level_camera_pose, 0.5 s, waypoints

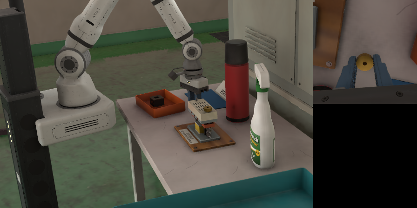R 90 709 1796, 0 100 0, -56 0 83, 26. Camera 1553, -3 36 93, 100 8 0
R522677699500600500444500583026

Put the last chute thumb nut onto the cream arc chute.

R518659688499600500400499501019
